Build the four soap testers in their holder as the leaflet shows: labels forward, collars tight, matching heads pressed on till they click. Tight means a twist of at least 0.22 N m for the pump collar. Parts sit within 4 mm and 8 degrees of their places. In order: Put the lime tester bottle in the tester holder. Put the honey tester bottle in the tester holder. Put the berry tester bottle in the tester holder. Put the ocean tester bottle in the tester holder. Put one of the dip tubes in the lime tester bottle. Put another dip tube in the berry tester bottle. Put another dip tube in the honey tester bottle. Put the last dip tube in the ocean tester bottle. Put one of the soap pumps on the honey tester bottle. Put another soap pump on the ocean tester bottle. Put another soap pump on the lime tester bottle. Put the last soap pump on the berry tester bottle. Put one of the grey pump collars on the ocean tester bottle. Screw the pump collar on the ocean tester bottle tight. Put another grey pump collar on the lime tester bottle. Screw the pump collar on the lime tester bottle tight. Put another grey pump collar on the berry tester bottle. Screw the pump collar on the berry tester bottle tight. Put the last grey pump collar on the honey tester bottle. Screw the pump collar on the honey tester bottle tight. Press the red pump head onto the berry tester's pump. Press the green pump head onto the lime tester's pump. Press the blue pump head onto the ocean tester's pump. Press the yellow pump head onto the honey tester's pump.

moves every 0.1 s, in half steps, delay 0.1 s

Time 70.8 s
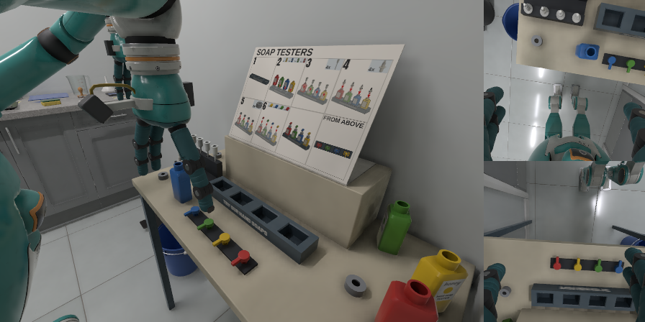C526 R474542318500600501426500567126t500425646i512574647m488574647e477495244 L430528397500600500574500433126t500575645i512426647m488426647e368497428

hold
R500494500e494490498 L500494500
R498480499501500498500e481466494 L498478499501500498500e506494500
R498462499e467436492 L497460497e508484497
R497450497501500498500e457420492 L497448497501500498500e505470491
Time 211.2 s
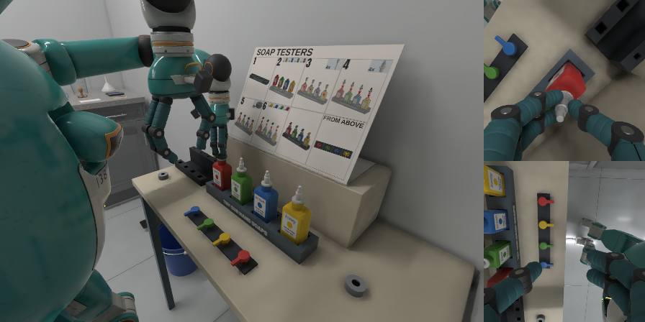C526 R474538339500600500431500428049t500467645i512532647m488532646e500469270 L484569403500600495516505599006t500512646i512490647m488489647e424500449

Lt500503500
L500500500500502500500i500496500
L500496500503502500500i500498500
L500474500506500500500
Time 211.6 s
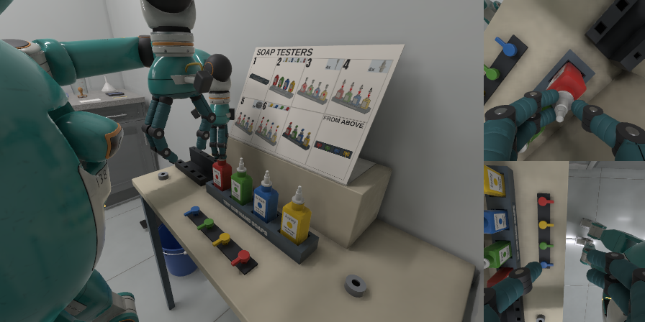C526 R474538339500600500431500428049t500467645i512532647m488532646e500469270 L484569403500600495518505598014t500516646i512486647m488485647e424500449

L499450502508500499500m500500499
L494436510507514501500i500500499
L485438524503530500500
L471476546500538500500
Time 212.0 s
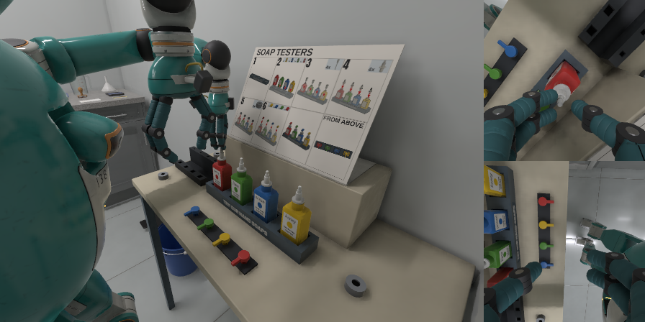C526 R474538339500600500431500428049t500467645i512532647m488532646e500469270 L483560404500600500522500598015t500516646i512485647m488485647e424495448

L458520567500538500500
L452550583500540500500
L454560593500542500500
L476568598500544500500
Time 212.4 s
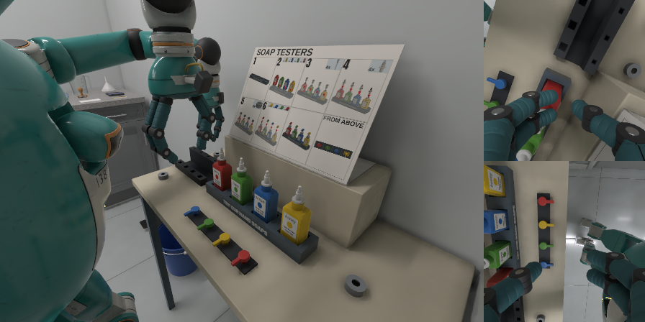C526 R474538339500600500431500428049t500467645i512532647m488532646e500469270 L475561418500600500549500587015t500516646i512485646m488485646e412496456

L504570599500546500500
L536568592501546498500e508534499
L561566585501544498500
L571566577503542500500
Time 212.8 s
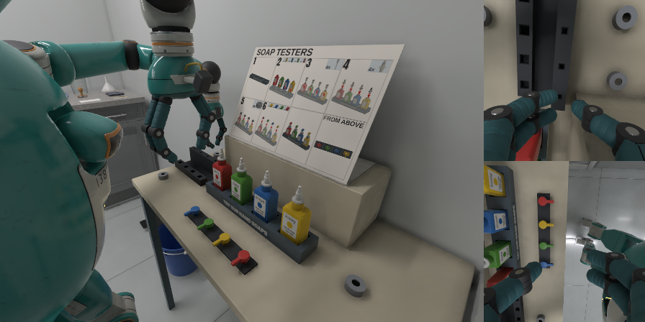C526 R474538339500600500431500428049t500467645i512532647m488532646e500469270 L475577439500600499576501566015t500516646i512485646m488485646e405504460

L566568568503540500500
L546560545501532498500
L523550520501524498500
L509530505
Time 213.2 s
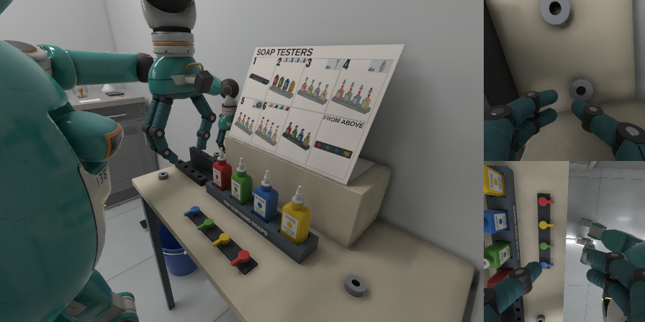C526 R474538339500600500431500428049t500467645i512532647m488532646e500469270 L488591453499600499591501541015t500516646i512485646m488485646e416514454

L503510500501504498500
hold
hold
L502506501491500495500
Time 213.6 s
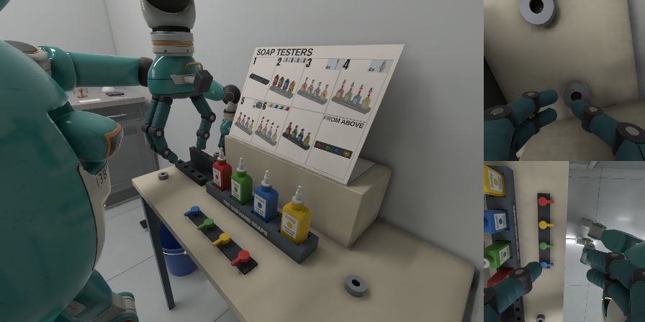C526 R474538339500600500431500428049t500467645i512532647m488532646e500468270 L489595454500600500593500536015t500516646i512485646m488485646e418516453

L500512503482500493500
L499516502
L500516500
L501518498498500499500
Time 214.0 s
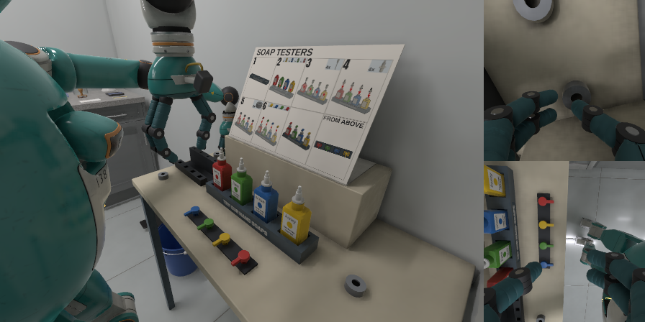C526 R474538339500600500431500428049t500467645i512532647m488532646e500469270 L489596454503600492593500536015t500516646i512485646m488485646e416519454

L501520498
L500514500
L499508504
L493506515
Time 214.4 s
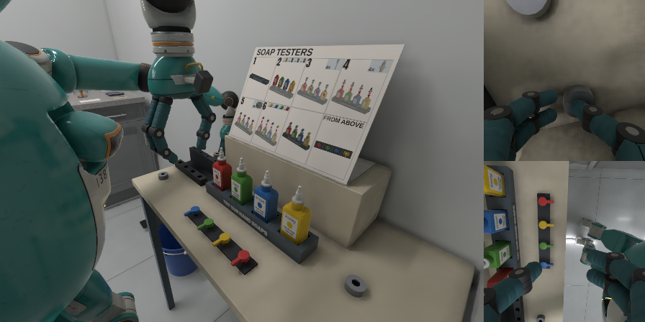C526 R474538339500600500431500428049t500467645i512532647m488532646e500469270 L489600454503600491593500536014t500516646i512485646m488485646e416521454

L488504526
L485504532t500501500
L484502531
L489492519
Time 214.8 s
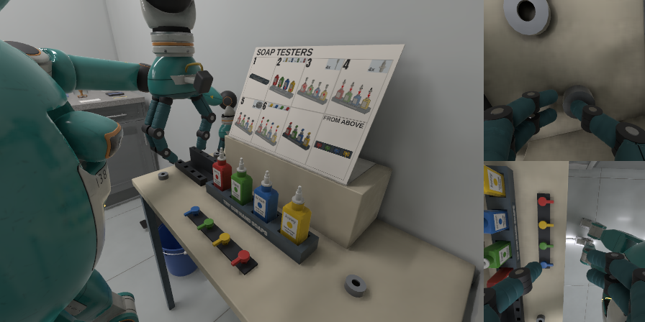C526 R474538339500600500431500428049t500467645i512532647m488532646e500469270 L488601458504600491593500536014t500515645i512485646m488485646e415521455

L496482507502500501500
L509482502506500502500
L516492506510500504500
L519500506510500504500
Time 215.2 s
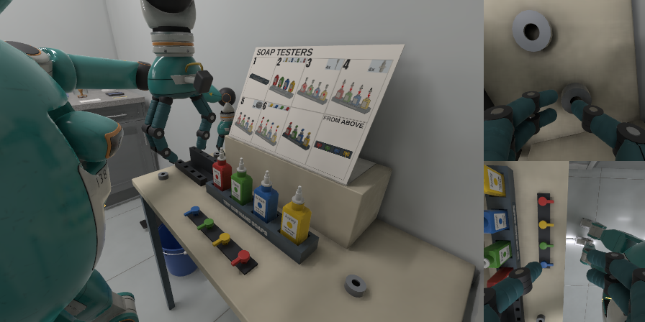C526 R474538339500600500431500428049t500467645i512532647m488532646e500468270 L487598461503600493593500536014t500516645i512485646m488485646e414519455

L517500504509500505500
L510500504
L503500500503500500500
L500498500
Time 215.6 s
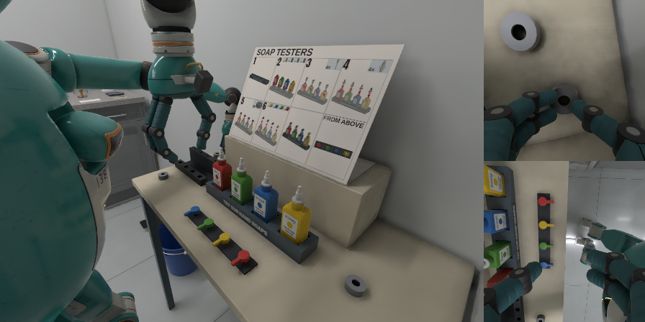C526 R474538339500600500431500428049t500467645i512532647m488532646e500469270 L490598462500600499593501536015t500516645i512485646m488485646e419519452

hold
Lt500505500i500495500m500496500
Lt500513500i500487500m500487500
Lt500517500i500483500m500483500
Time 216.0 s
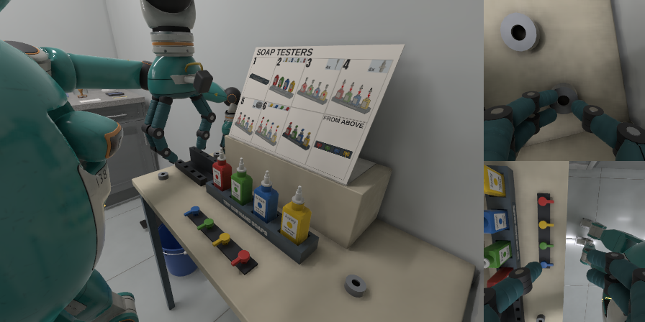C526 R474538339500600500431500428049t500467645i512532647m488532646e500468270 L490598462500600500593500536016t500517645i512484646m488484646e419519452

hold
hold
Lm500497500
hold
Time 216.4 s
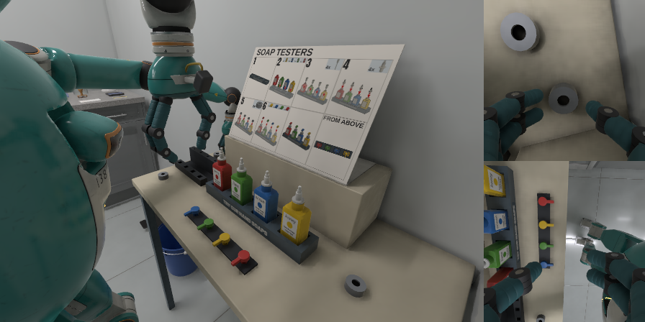C526 R474538339500600500431500428049t500467645i512532647m488532646e500469270 L490598462500600500593500536048t500533646i512468646m488468646e419519452

hold
L500510500
L501522498
L500524497
L500520500
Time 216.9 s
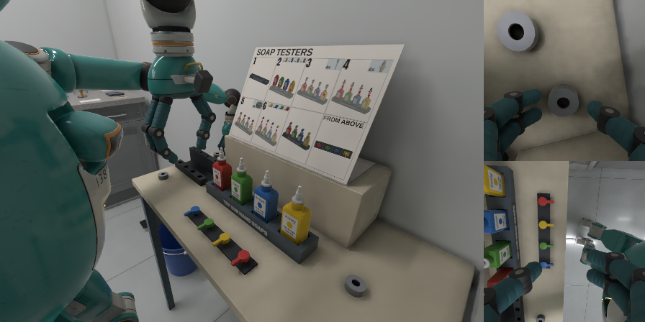C526 R474538339500600500431500428049t500467645i512532647m488532646e500469270 L490600462500600500593500536049t500534645i512467646m488468646e419520452

hold
L500504500
hold
hold
Lt500495500i500505500m500505500
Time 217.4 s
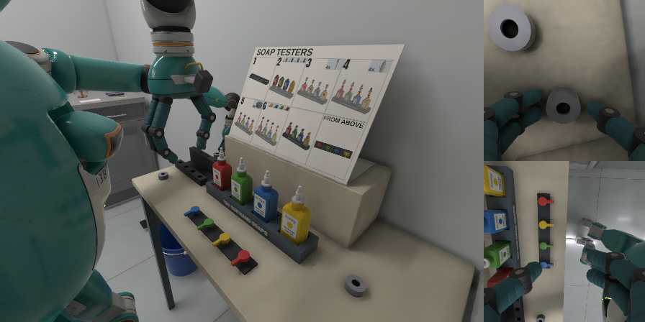C526 R474538339500600500431500428049t500467645i512532647m488532646e500468270 L490603462500600500593500536049t500534645i512467646m488468646e420522451

hold
Lt500495500
Lt500495500i500505500m500505500
Lt500495500i500505500m500505500
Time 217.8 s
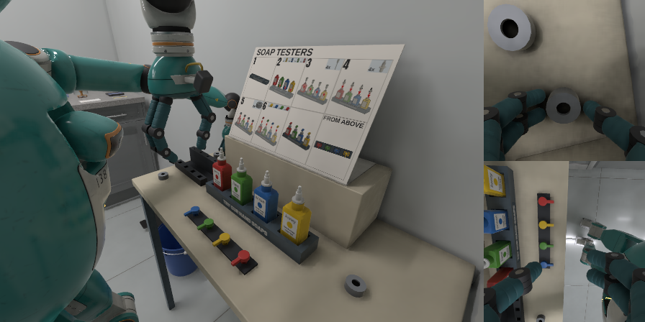C526 R474538339500600500431500428049t500467645i512532647m488532646e500469270 L490603462500600500593500536040t500529646i512472646m488472646e420522451

Lt500495500
Lt500495500i500504500m500504500
Lt500495500i500504500m500504500
Lt500499500i500504500m500499500
Lt500495498i500502499m500503499
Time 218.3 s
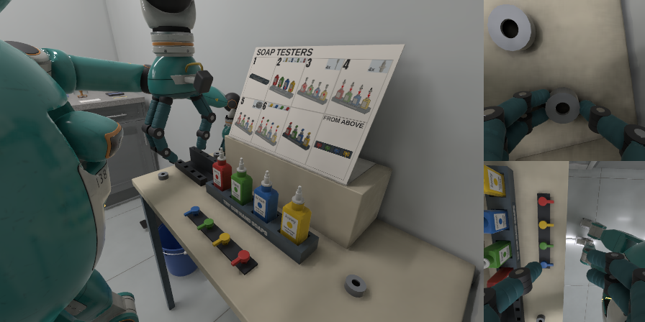C526 R474538339500600500431500428049t500467645i512532647m488532646e500469270 L490603462500600500593500536030t500524646i512477646m488476647e420522451

Lt500486495i500509497m500511497
Lt500477490i500516494m500518494
L500486500500498500500t500482493i500513496m500515496
L500462500500494500500i500514496m500515495
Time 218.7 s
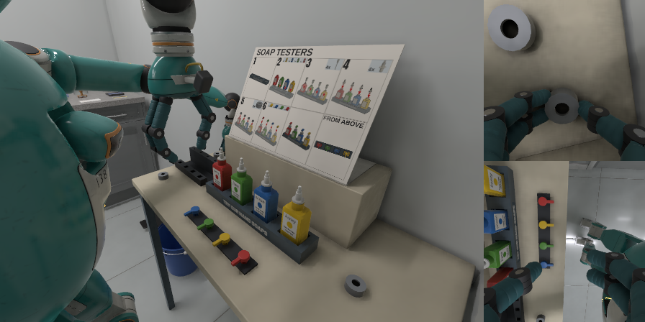C526 R474538339500600500431500428049t500467645i512532647m488532646e500469270 L490603462500600500593500536028t500522645i512478646m488477646e420522451

L500432497500488500500t500483494m500516495
L495408493499480502500t500482493
L491392486499474502500
L481388479500470500500t500480492i500516495m500517494
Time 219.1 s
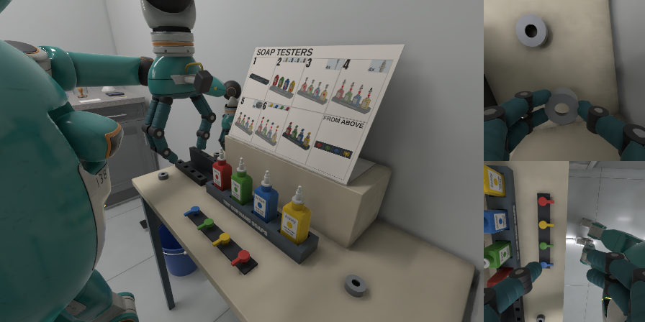C526 R474538339500600500431500428049t500467645i512532647m488532646e500468270 L490589461500600500590500544027t500521645i512478646m488477646e417514454

L471396464500464500500t500478490i500518494m500519493
L457408446499458502500t500476490m500521493e459438517
L447432427499456502500
L438460409499458502500
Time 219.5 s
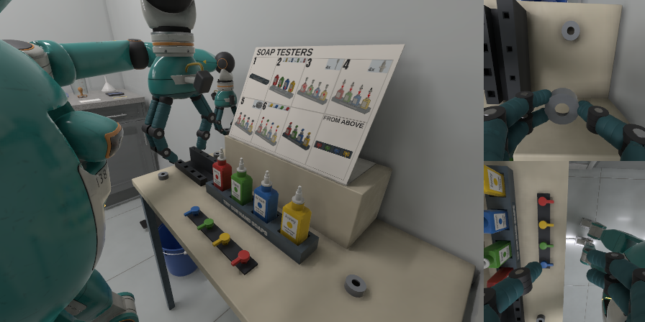C526 R474538339500600500431500428049t500467645i512532647m488532646e500469270 L484566453501600501574499567026t500521645i512479646m488477646e409501458

L447480393499460502500
L472486383499460502500
L504486379497460503500
L533488380497464503500
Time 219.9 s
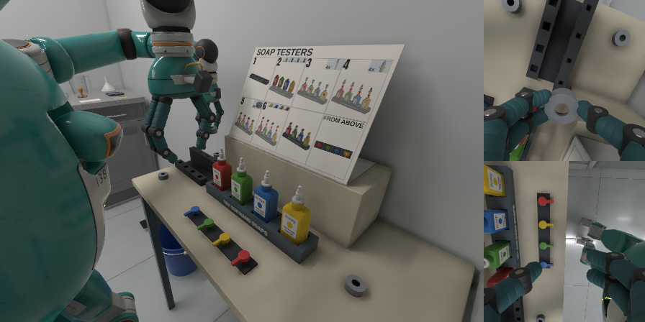C526 R474538339500600500431500428049t500467645i512532647m488532646e500469270 L473559431501600501550499587026t500521645i512479646m488477646e404494459

L555488388497466500500
L569488396497466500500
L575488401500468500500e591490426
L578490401500470500500e588490417
